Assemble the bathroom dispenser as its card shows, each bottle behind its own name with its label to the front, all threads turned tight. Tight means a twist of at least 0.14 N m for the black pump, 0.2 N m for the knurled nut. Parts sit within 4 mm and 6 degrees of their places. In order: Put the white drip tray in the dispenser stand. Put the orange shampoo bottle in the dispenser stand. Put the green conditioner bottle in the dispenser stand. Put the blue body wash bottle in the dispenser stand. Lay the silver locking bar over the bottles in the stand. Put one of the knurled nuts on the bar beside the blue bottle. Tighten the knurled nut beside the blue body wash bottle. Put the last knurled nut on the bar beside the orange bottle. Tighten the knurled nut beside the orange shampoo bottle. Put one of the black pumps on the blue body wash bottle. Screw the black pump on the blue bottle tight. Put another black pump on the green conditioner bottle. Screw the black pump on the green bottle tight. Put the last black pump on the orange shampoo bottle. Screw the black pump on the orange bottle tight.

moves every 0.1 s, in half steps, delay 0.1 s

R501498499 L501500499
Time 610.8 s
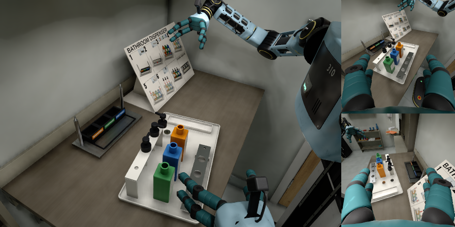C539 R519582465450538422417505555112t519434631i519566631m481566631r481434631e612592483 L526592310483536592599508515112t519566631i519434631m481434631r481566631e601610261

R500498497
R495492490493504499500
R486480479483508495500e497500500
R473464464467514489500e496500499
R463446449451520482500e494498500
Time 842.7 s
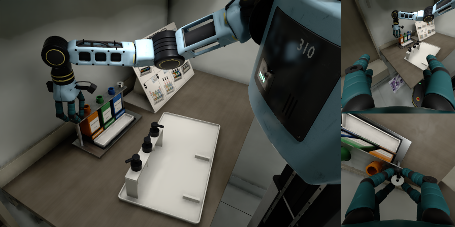C539 R427624394500600500506500400014t518485631i519515631m481515631r481485631e502571411 L501567257457536583590508543112t519566631i519434631m481434631r481566631e588584233

R503498503500354500500t500504499i500494498m500494498r500506498
R503498503500360500500t500505500i500495500m500495500r500505500
R501498501500398500500t500505500i500496500m500496500r500505500
R501500501t500504501i500502501m500497501r500503501
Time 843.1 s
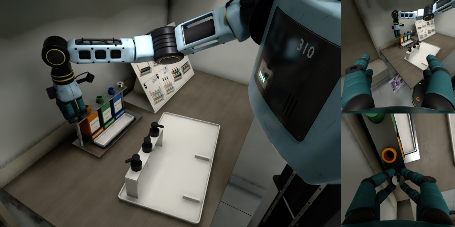C539 R427624394500600500577500436008t518488631i519512630m481511630r481488630e501569414 L501567257457536583590508543112t519566631i519434631m481434631r481566631e588584233

R503500500500478500500t500505500m500496500r500504500
Rt500505500m500495500r500505500
Rt500503500i500499500m500497500r500503500
R503498500500508500500t500504498i500492498m500495498r500505498
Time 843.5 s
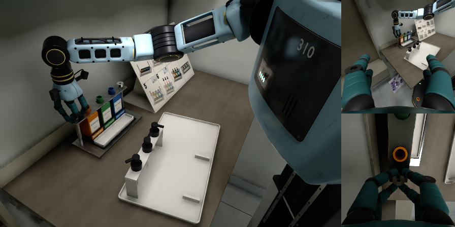C539 R427624394500600500590500457004t518493631i519513631m481508631r481493631e501568414 L501567257457536583590508543112t519566631i519434631m481434631r481566631e588584233

R503498500500546500500t500506497i500489496m500492496r500508496
R503500500499590501500t500505498i500492498m500493497r500506497
R503500500499624501500i500494498r500506497
R503498500500640500500t500505498i500494498m500492497r500507497
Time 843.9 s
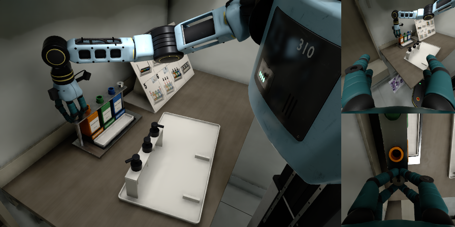C539 R427624394500600500580500440000t519495631i519508630m481507631r481494631e501569414 L501567257457536583590508543112t519566631i519434631m481434631r481566631e588584233

R503498500500646500500t500506497i500492497m500491496r500509496
R501500499500648500500t500507497i500491496m500489495r500510496
R501500499501648501500i500490496m500488495r500511495
R501498499501648501500t500508496i500489495m500487494r500512494
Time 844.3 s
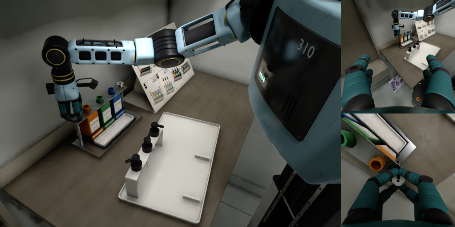C539 R427624394500600500512500401000t519495631i519507630m481506631r481494631e502571411 L501567257457536583590508543112t519566631i519434631m481434631r481566631e588584233

R500498500500648500500
R500500500500648500500
R500498500500648500500
R501498501501648501500e499508483
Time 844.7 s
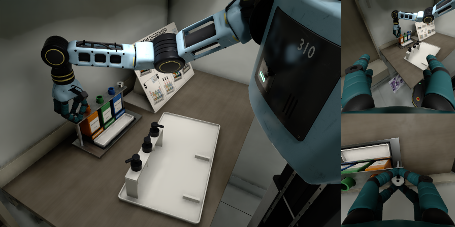C539 R427624394500600500434500425000t519495631i519507630m481506631r481494631e502573408 L501567257457536583590508543112t519566631i519434631m481434631r481566631e588584233

R501500501501648501500
R501500499501648501500
R501498499501648501500
R501498499500648500500
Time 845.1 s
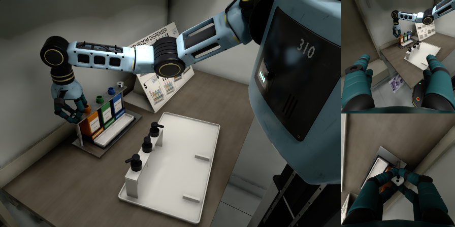C539 R427624394500600500400500498000t519495631i519507630m481503630r481497629e502575405 L501567257457536583590508543112t519566631i519434631m481434631r481566631e588584233

R501498499500648500500
R501498499501648501500
R501498499501648501500
R501500499501640501500
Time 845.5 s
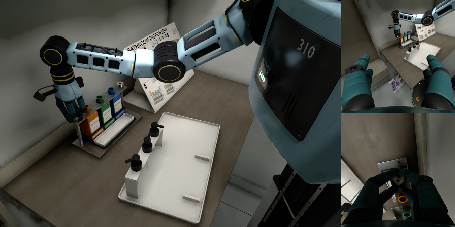C539 R427624394501600500432501573000t519495631i519507630m481504630r481497629e503576401 L501567257457536583590508543112t519566631i519434631m481434631r481566631e588584233

R500500500501600501500t500504498i500494497m500494497r500504498
R500498500501556501500t500497499i500501499m500502499r500496500
Rt500492501i500506501m500508501r500490502
Rt499492501i500506501m500510501r500489502
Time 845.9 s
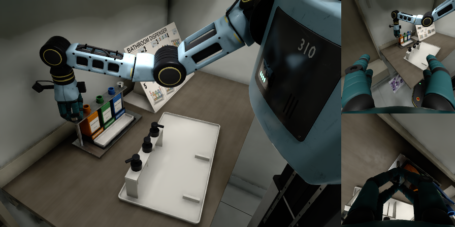C539 R427624394500600500487500599000t519494630i519507630m481505630r481497629e503577397 L501567257457536583590508543112t519566631i519434631m481434631r481566631e588584233

Ri500506501m500509501r500489502
Rr500492501
Rt500499500i500501500m500501500r500497500
Rr500501500
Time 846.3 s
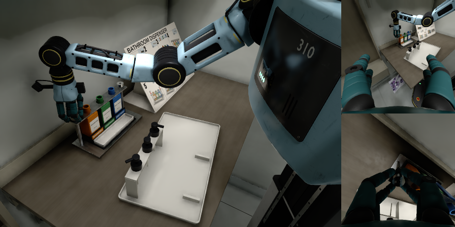C539 R427624393500600500490500600011t518487631i519513631m481514631r481485631e503578397 L501567257457536583590508543112t519566631i519434631m481434631r481566631e588584233

hold
hold
R501500501500454500500t500499500i500501500m500501500r500499500
R501500501500408500500r500499500
R501500501499372499500
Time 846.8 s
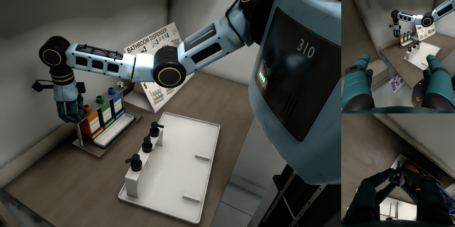C539 R427624394500600500485500599011t518486631i519514631m481514631r481486631e503578397 L501567257457536583590508543112t519566631i519434631m481434631r481566631e588584233

R503498503499358499500i500501500
R503498503499354499500
R503498503499352499500
R501500501499352499500
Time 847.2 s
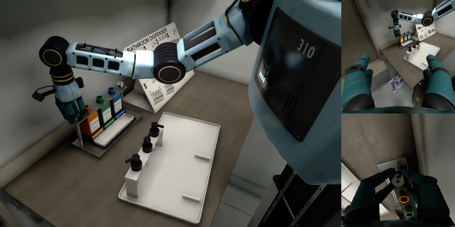C539 R427624394500600501422500562013t518485631i519515631m481515631r481485631e503576401 L501567257457536583590508543112t519566631i519434631m481434631r481566631e588584233

R503500503499354499500
R503500500499354499500
R503498503499354499500
R503498503499352499500
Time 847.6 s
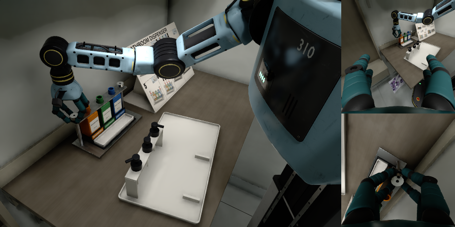C539 R427624394500600501401500484013t518485631i519515631m481515631r481485631e502575405 L501567257457536583590508543112t519566631i519434631m481434631r481566631e588584233

R503498503497352500500
R501500501499352499500
R503498500499352499500
R501498501500354500500
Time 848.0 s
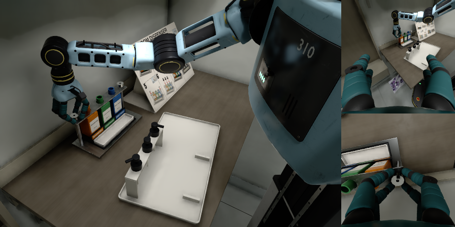C539 R427624394500600500446500416013t518485631i519515631m481515631r481485631e502573409 L501567257457536583590508543112t519566631i519434631m481434631r481566631e588584233

R503500500500354500500
R503500503500352500500
R504498501499352499500t500501500r500501500
R503498503499352499500t500504498i500495498m500494498r500506498
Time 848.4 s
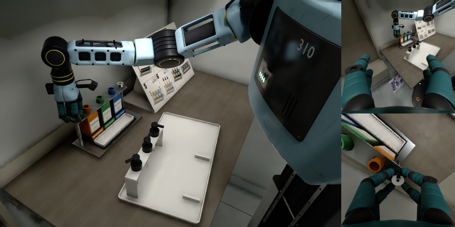C539 R427624394500600501526501403013t518485631i519515631m481515631r481485631e502571412 L501567257457536583590508543112t519566631i519434631m481434631r481566631e588584233

R501498501499360499500t500505500i500496500m500495500r500505500
R501498501500400500500t500505500i500496500r500505500
R501498501500444500500i500497501m500497501r500503501
Rt500505500i500496500m500496500r500504500
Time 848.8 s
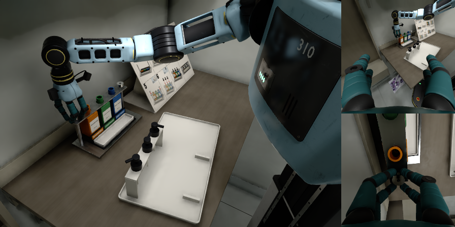C539 R427624394500600500586500449006t518490631i519512631m481511631r481490631e501568414 L501567257457536583590508543112t519566631i519434631m481434631r481566631e588584233

R503500500t500505500i500496500m500495500r500505500
Ri500495500m500495500
Ri500495500r500503500
Rt500503498i500496498m500496498r500504498
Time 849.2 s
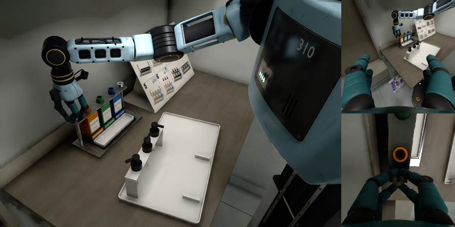C539 R427624394500600500590500457000t519494632i519508632m481507632r481493632e501568414 L501567257457536583590508543112t519566631i519434631m481434631r481566631e588584233

Rt500507497i500491496m500491496r500510496
Rt500508497i500490495m500490495r500511495
R501498501499508501500
R503498500499546501500
R503498500500590500500
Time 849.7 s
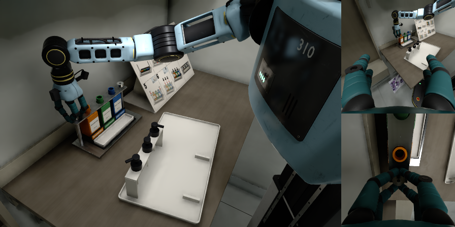C539 R427624394500600500589500455000t519496631i519508631m481506631r481494631e501568414 L501567257457536583590508543112t519566631i519434631m481434631r481566631e588584233

R503500500500624500500
R503498500500640500500i500492496m500492496
R501498499500646500500t500506497i500491496m500490496r500508496
R501498499500648500500i500490495m500489495r500510495
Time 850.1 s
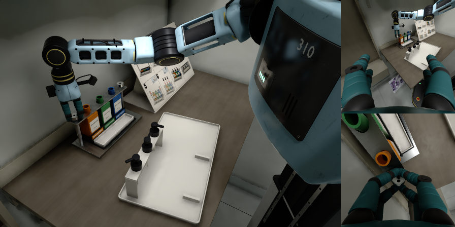C539 R427624394500600500542500409000t519497631i519505630m481504630r481498630e501570413 L501567257457536583590508543112t519566631i519434631m481434631r481566631e588584233

R501498499501648501500
R500498500501648501500t499506497i500491496m500490495r500509495
R500498500501648501500r500510495e501508484
R501498501500648500500
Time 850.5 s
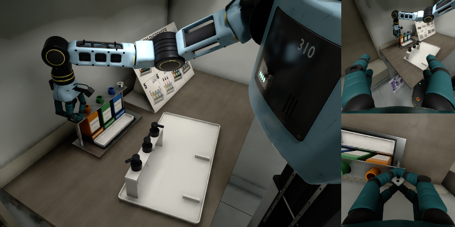C539 R427624394500600500461500408000t519497631i519504630m481503630r481497630e502572410 L501567257457536583590508543112t519566631i519434631m481434631r481566631e588584233

R501498501500648500500i500490495m500490495
R501498501500648500500i500491495
R501498499501648501500r500510495
R501500499501648501500
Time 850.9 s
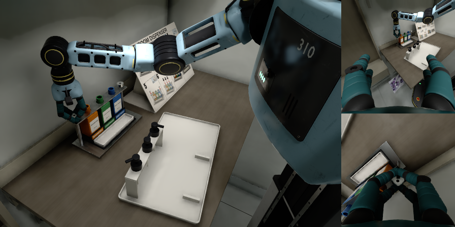C539 R427624394500600500405500467000t519496631i519504630m481503630r481497630e502574407 L501567257457536583590508543112t519566631i519434631m481434631r481566631e588584233

R501500499501648501500
R503498500500648500500t499508496i500490495
R501498499500648500500t499509496m500489494r500511494
R501498499501648501500i500490495
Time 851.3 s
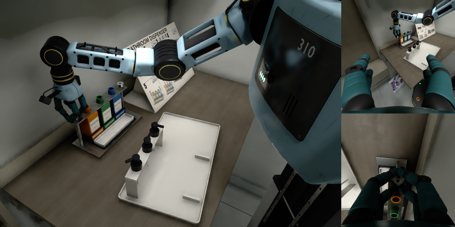C539 R427624394501600500412501548000t519496631i519504630m481504630r481497630e503576403 L501567257457536583590508543112t519566631i519434631m481434631r481566631e588584233

R501500499501646501500
R501500499501640501500r500510495
R500498500501600501500t500504497i500494497m500493496r500505497
R500498500501556501500t500496499i500502500m500502499r500496500
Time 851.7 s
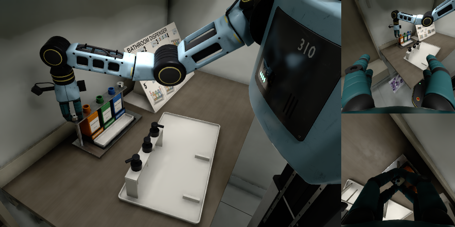C539 R427624394500600499474501597000t519497631i519505630m481504630r481498630e503577398 L501567257457536583590508543112t519566631i519434631m481434631r481566631e588584233

Rt500491500i500508501m500509501r500489501
Rt499490501i500510501m500510501r500488501
R500498500500502500500t499492501i500510501m500509501r500488501
Rt500497500i500505500r500492501
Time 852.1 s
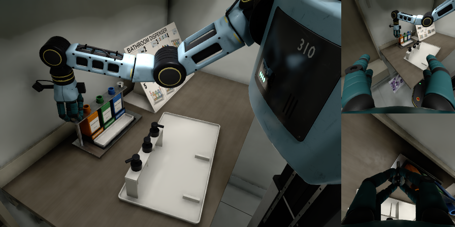C539 R427624394500600500490500600007t519488631i519511631m481512631r481489630e503578397 L501567257457536583590508543112t519566631i519434631m481434631r481566631e588584233

Ri500501500m500501500r500498500
Rr500501500
Rr500502500
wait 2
R503498503500454500500t500499500i500501500m500501500r500499500
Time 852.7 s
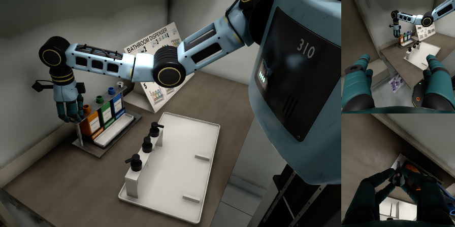C539 R427624393500600500490500600011t519486631i519514631m481514631r481486631e503577397 L501567257457536583590508543112t519566631i519434631m481434631r481566631e588584233

R503498503500406500500
R503498503500370500500
R501500501499358499500
R501500501499354499500
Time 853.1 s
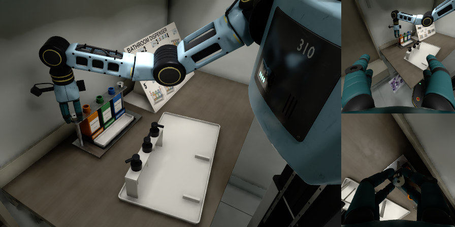C539 R427624394500600500453500588013t519485631i519515631m481515631r481485631e503577399 L501567257457536583590508543112t519566631i519434631m481434631r481566631e588584233

R501500501499354499500
R503500503499354499500
R503498503497354500500
R504498501497352500500
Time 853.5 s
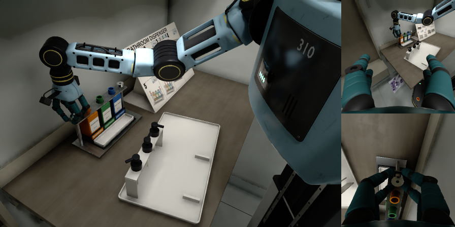C539 R427624394500600501403500525013t519485631i519515631m481515631r481485631e502575403 L501567257457536583590508543112t519566631i519434631m481434631r481566631e588584233

R503498503499352499500
R501500501500352500500
R501500501500352500500
R503500503499354499500
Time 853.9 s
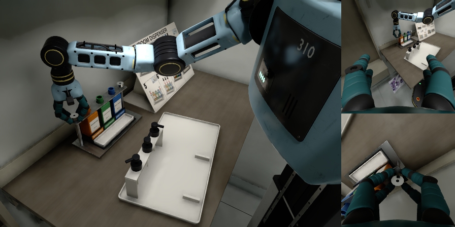C539 R427624394500600500417500445013t519485631i519515631m481515631r481485631e502574407 L501567257457536583590508543112t519566631i519434631m481434631r481566631e588584233

R504498501499354499500
R503498503499354499500
R503498500500352500500
R501500501500352500500
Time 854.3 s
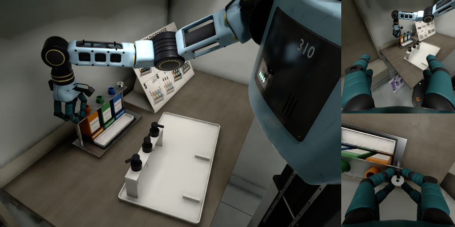C539 R427624394500600500484500401013t519485631i519515631m481515631r481485631e502572410 L501567257457536583590508543112t519566631i519434631m481434631r481566631e588584233

R503498500500352500500
R501498501499352499500t500502499i500495498m500495498r500505498
R503498503499360499500t500503500i500496500m500496500r500504500
R501498501500400500500t500503501
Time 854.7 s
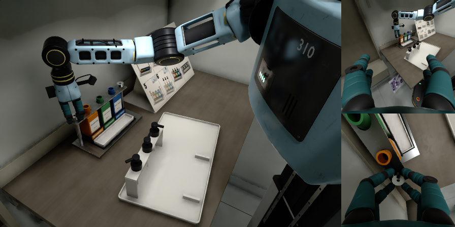C539 R427624394500600500563500422012t519486630i519514630m481514631r481485630e501569413 L501567257457536583590508543112t519566631i519434631m481434631r481566631e588584233

R501500501500444500500t500503501i500498501m500498501r500502501
R503500500t500504501i500497501m500497501r500503501
Rt500505500i500496500m500496500r500504500
Rt500505500i500495500m500495500r500505500
